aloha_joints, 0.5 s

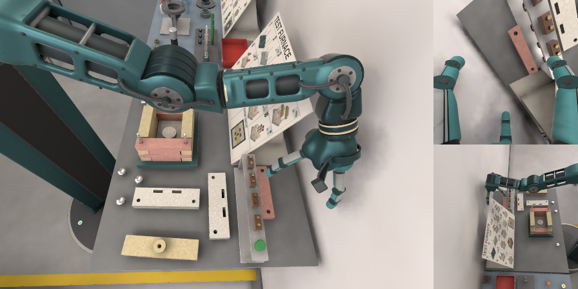R joints -31 61 44 -32 -82 -126, 638 269 157, 0 0 -100, -91 42 0, 148, tips 0 -84 153, 73 42 152, -73 42 152. Torso joints 631. Base. Camera 564 -36 605, -26 47 -85, 83 56 5
[-0.543, 1.069, 0.769, -0.566, -1.429, -2.205, 1.00, 0.000, -0.084, 0.153, 0.073, 0.042, 0.152, -0.073, 0.042, 0.152, 0.631, 0.000, 0.000, 0.000]

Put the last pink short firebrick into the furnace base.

[-0.544, 1.077, 0.784, -0.565, -1.449, -2.217, 1.00, 0.000, -0.084, 0.153, 0.073, 0.042, 0.153, -0.073, 0.042, 0.152, 0.581, 0.000, 0.000, 0.000]
